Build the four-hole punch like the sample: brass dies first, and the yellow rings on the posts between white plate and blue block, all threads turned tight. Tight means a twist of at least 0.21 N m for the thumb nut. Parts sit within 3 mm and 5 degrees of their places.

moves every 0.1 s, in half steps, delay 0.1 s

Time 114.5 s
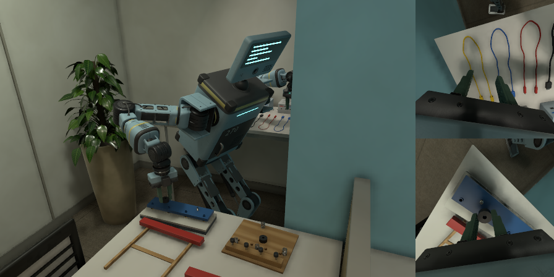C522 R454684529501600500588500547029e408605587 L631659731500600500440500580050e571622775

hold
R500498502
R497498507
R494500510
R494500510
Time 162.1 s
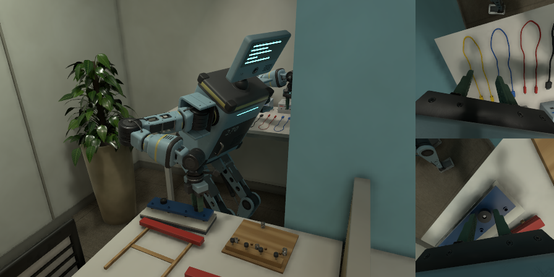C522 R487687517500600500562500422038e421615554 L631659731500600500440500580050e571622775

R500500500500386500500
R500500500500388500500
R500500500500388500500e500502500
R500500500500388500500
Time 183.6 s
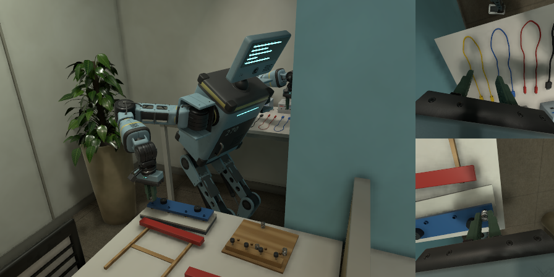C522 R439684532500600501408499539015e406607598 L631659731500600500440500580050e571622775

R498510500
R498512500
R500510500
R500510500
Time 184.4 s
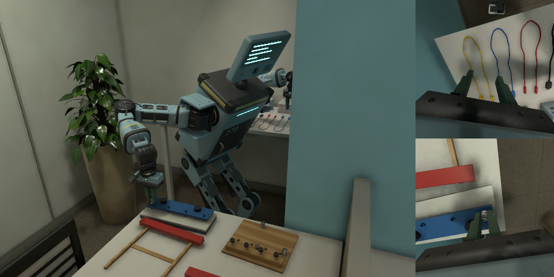C522 R439686532500600501408499539015e406608598 L631659731500600500440500580050e571622775

hold
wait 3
R502500501
hold
R498502499
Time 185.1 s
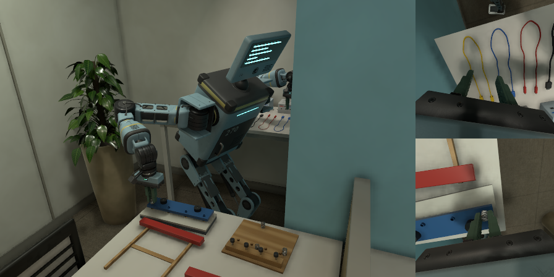C522 R439686532500600501408499539015e406607598 L631659731500600500440500580050e571622775

R493502497
R497502497
R501502496
R500504500
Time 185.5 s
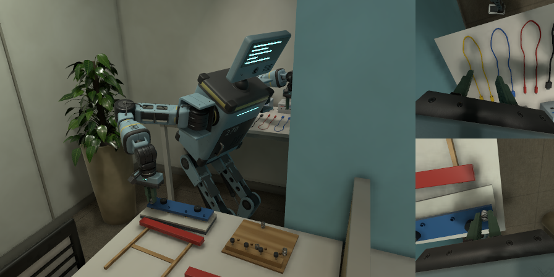C522 R439686532500600501408499539015e406607597 L632659731500600500440500580050e571622775

R499504502
R499508502
R500508498
R500506498
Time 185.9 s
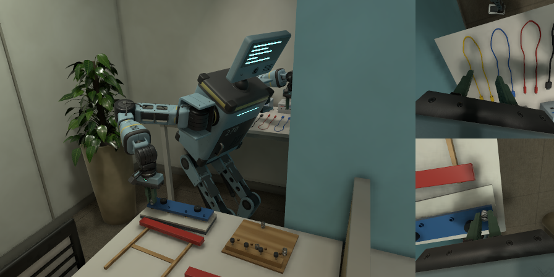C522 R439687532500600501408500539015e406607598 L631659731500600500440500580050e571622775

R500506498
hold
R500500498
hold
hold
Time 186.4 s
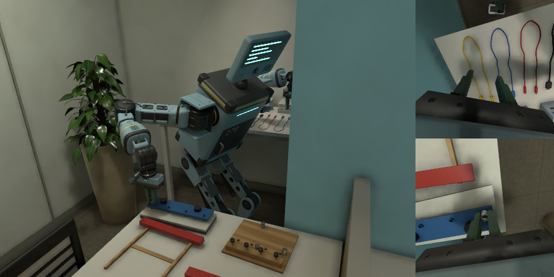C522 R439687532500600501408499539015e406607597 L631659731500600500440500580050e571622775

hold
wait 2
R500500498498500500510
hold
hold
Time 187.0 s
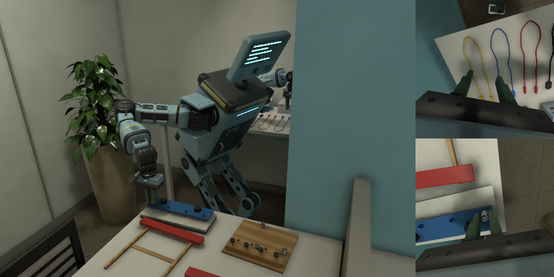C522 R439687532500600500408499539025e406607597 L631659731500600500440500580050e571622775

hold
hold
R500482502
R502460500
R525462484502504500500
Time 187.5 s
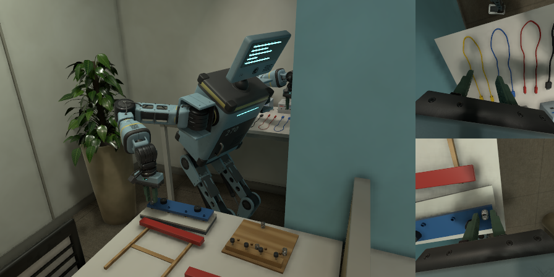C522 R439685532499600500408499539025e406607598 L631659731500600500440500580050e571622775

R553478465500506500500e505508443
R575494450500508500500e510516418
R585502443500510500500e517516404
R589506442500512500500e525518398
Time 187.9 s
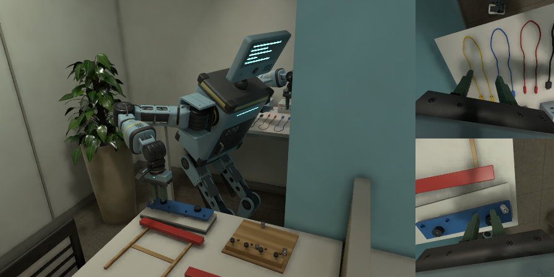C522 R451680523500600500410500544025e407607588 L631659731500600500440500580050e571622775

R589508442500512500500e534522398
R589508442500512498500e542524400
R592508444500512498500e548526405
R593508450498512500500e551528412
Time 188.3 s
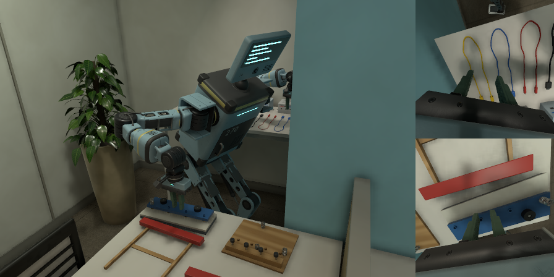C522 R471682511500600501415500552025e414612565 L631659731500600500440500580050e571622775

R596506453498512500500
R599506467500510500500
R604508478500510498500
R604510488498510500500
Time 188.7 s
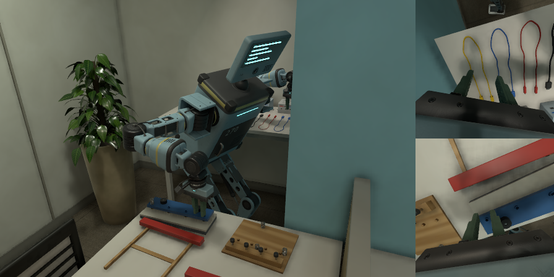C522 R493684502500600501419500559025e427618546 L631659731500600500440500580050e571622775

R605508492498510500500
R605508494500512500500
R605510494500512498500
R606510496500510498500e586516455
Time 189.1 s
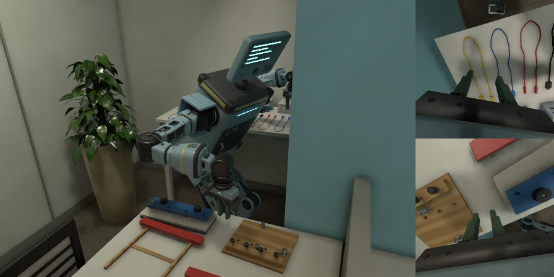C522 R516686500500600500425500566025e443624532 L631659731500600500440500580050e571622775

R605510494498510500500
R605508494498512500500
R601510495500512500500
R581510495500508498500
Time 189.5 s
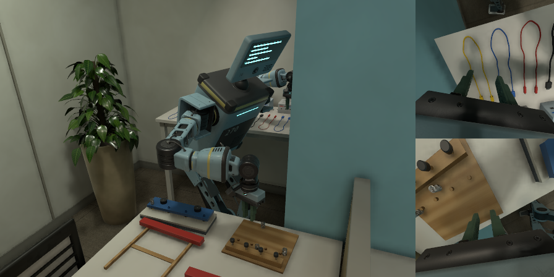C522 R540688499500600500431500572025e463628523 L631659731500600500440500580050e571622775

R555514497500504498500
R526510498
hold
R500500500
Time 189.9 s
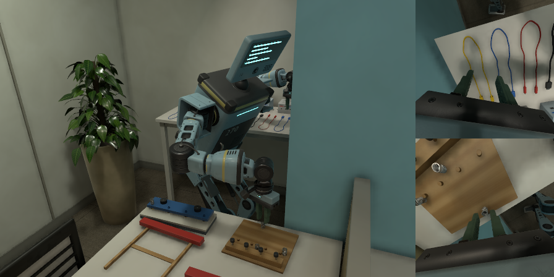C522 R550690498500600500433500574025e475631521 L631659731500600500440500580050e571622775

hold
hold
R500510500
R500522500
R500528500
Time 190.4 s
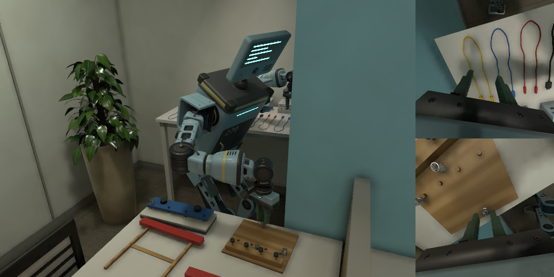C522 R550692498500600500433500574025e475631521 L631659731500600500440500580050e571622775

R500528500
R500518500
R500506500
hold
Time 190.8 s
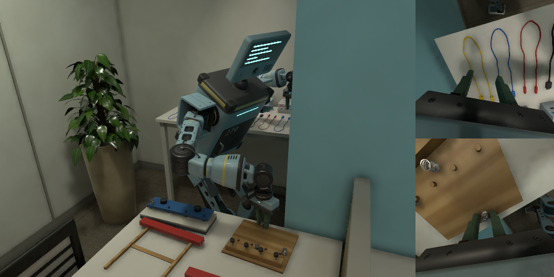C522 R550696498500600500433500574025e476633521 L631659731500600500440500580050e571622775

R500500500500500500482
hold
hold
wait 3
R500480500
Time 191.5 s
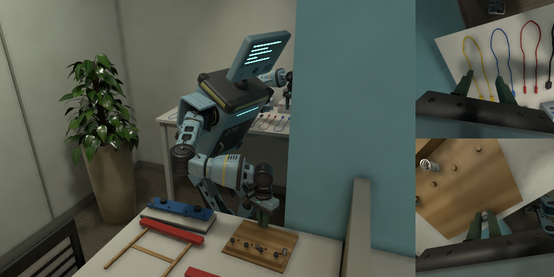C522 R550696498500600500433501574015e476633521 L631659731500600500440500580050e571622775

R494462501
R463464511
R429478521
R407482524
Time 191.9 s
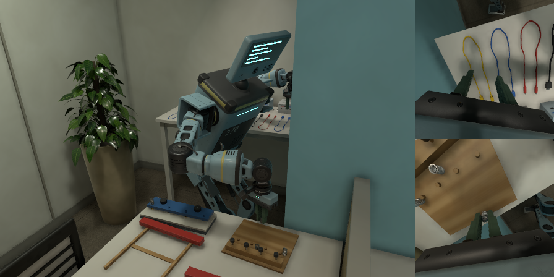C522 R547691499500600499433501574015e472631521 L632659731500600500440500580050e571622775

R400480528
R398480528
R398480528500500502500
R398480528
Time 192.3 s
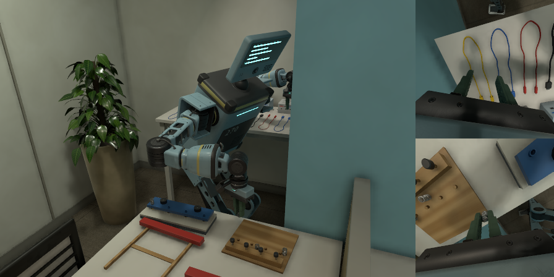C522 R525686505501600499433501574015e451626528 L631659731500600500440500580050e571622775

R398480528
R396482528
R396486528e419470574
R396492528e425472583
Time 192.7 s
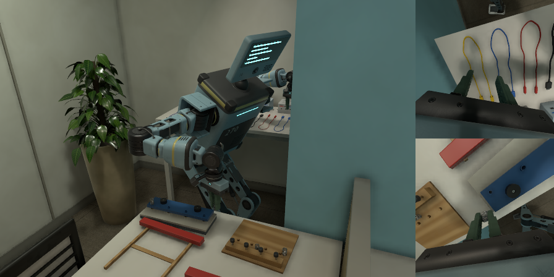C522 R503682511500600499433501574015e431619542 L631659731500600500440500580050e571622775

R398496528e432474588
R396500528e439472592
R395500527e448474594
R396502528e458474594
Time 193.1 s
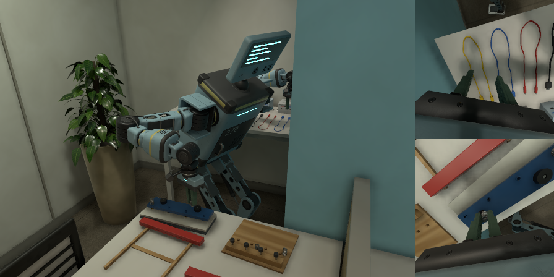C522 R479681517500600499433501574015e416613561 L631659731500600500440500580050e571622775

R404504527e467480588
R428514519e480488562
R457520510e489496533
R482516504e496498511
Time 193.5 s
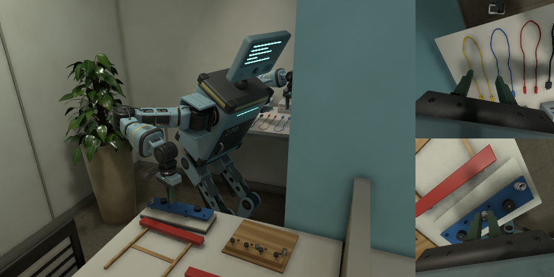C522 R459682523500600499433501574015e409609579 L631659731500600500440500580050e571622775

hold
R500500500
hold
hold
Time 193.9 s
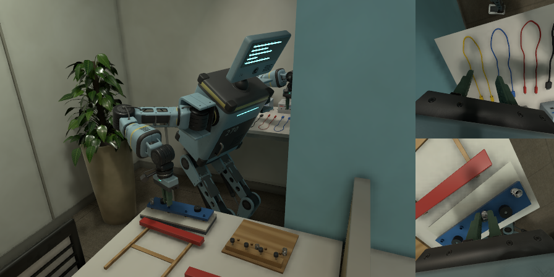C522 R457684524500600499433500574015e408608581 L631659731500600500440500580050e571622775

R500506500
R500510500
R500510500
R500510500
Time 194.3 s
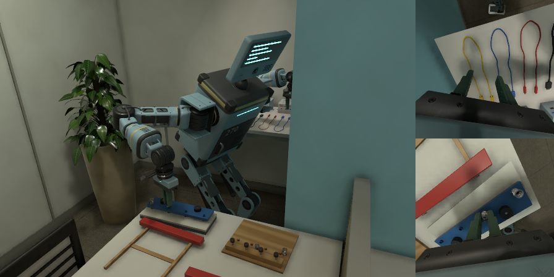C522 R457686524500600499433500574015e409608581 L631659731500600500440500580050e571622775

R502510500
R502508500
R500506500
hold
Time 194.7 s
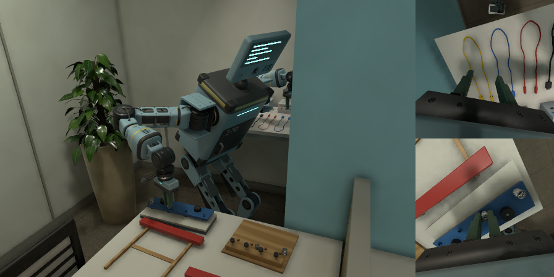C522 R457687524500600499433500574015e409608580 L631659731500600500440500580050e571622775

R500500500
hold
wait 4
R500500500500500500510
R498500500500500500509
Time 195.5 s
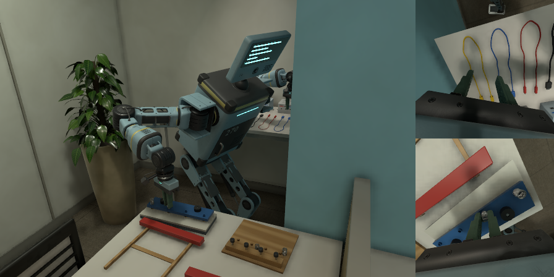C522 R457687524500600499433500574015e409608580 L631659731500600500440500580050e571622775

hold
R500500500
hold
R500486500
R500464500
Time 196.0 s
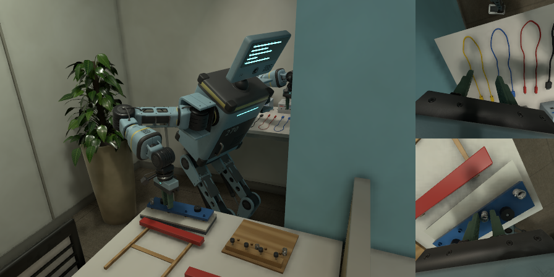C522 R457687524500600499433500574024e409608580 L631659731500600500440500580050e571622775

R518460488
R545474471500496500500
R565490454500494500500e525518424
R578498447500494500500e536528409
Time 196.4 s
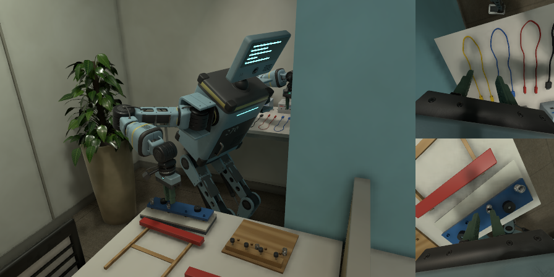C522 R462680521500600499432500573024e410608576 L631659731500600500440500580050e571622775

R583502444500492500500e542528408
R583504444500492500500e551526410
R583504444500492500500e556526415
R581504444500492500500e561528420
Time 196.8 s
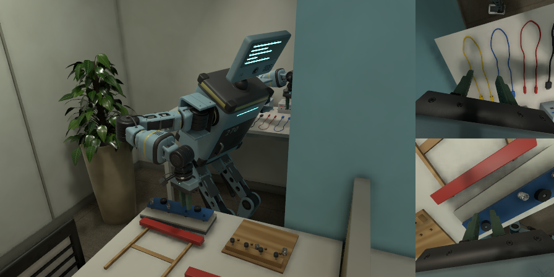C522 R479680508500600500428500570024e419614556 L631659731500600500440500580050e571622775

R581504444500492498500
R583504444500492498500
R582504446498494500500
R582504446498494500500
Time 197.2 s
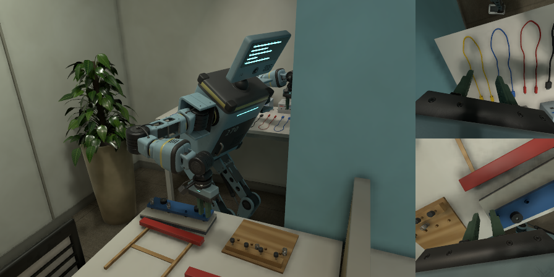C522 R497681496501600500424500565024e433620540 L631659731500600500440500580050e571622775

R581504444500492500500
R583504444500492500500e586514453
R583504444498492500500e591512458
R583502444498492499500e594514464
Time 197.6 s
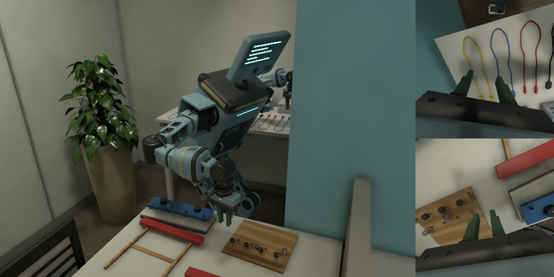C522 R516683484500600501421500561024e452625528 L631659731500600500440500580050e571622775

R582506446500492500500e598512471
R579504444500492500500
R565506454
R544510469498496499500
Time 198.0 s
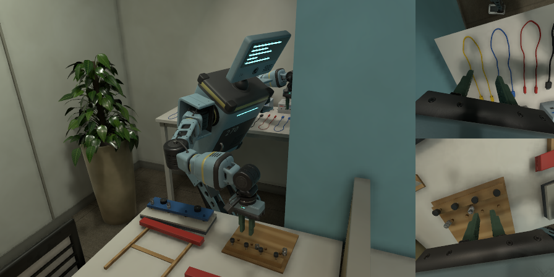C522 R534683472500600501417499556024e474627520 L631659731500600500440500580050e571622775

R521510485
hold
R500502498
hold
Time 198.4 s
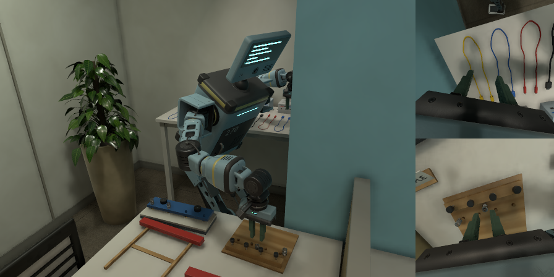C522 R540685467500600500416500554024e482628520 L631659731500600500440500580050e571622775

hold
R500506500
R502518501
R502532501
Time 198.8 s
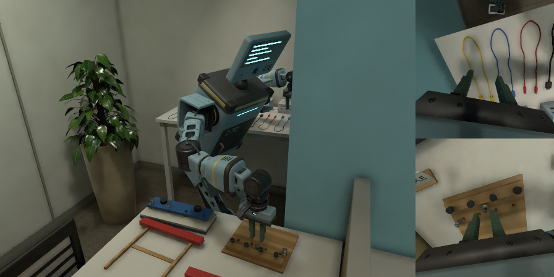C522 R540686467500600500416500554024e482629520 L631659731500600500440500580050e571622775

R502542500
R500542500
R500534500
R498522500
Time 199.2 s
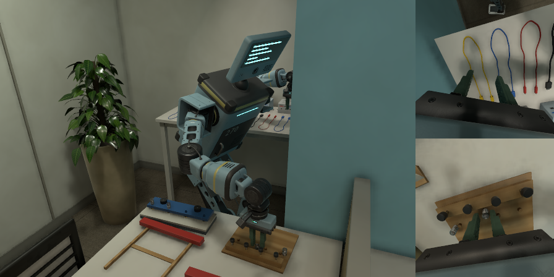C522 R540695467500600500416500554024e483632520 L631659731500600500440500580050e571622775

R500508500
hold
R500500500500500500483
hold
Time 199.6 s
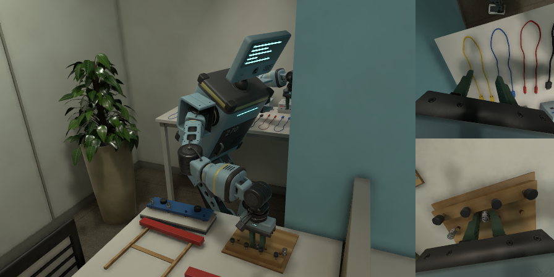C522 R540697467501600500416500554024e484633520 L631659731500600500440500580050e571622775

hold
hold
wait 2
R500476500
R499452502
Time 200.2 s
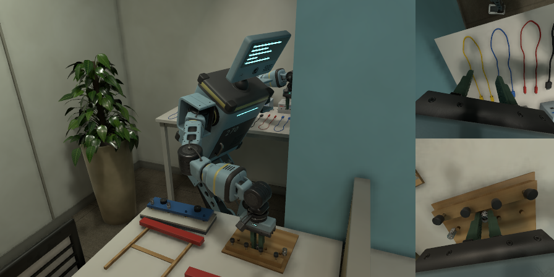C522 R540696468500600500416500554015e484633520 L631659731500600500440500580050e571622775

R486434511
R467434524
R442456540
R421484557
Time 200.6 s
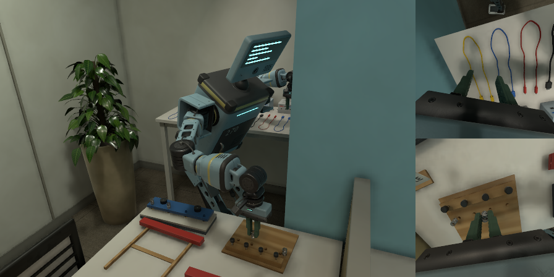C522 R535683471501600499416501554015e477628520 L632659731500600500440500580050e571622775

R410496564
R411498566
R411498566
R411498566
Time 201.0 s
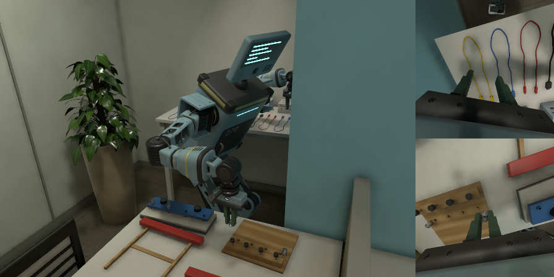C522 R516681485501600499416501554015e454626527 L631659731500600500440500580050e571622775

R411498566
R410498564
R412500564
R413500566e424470577
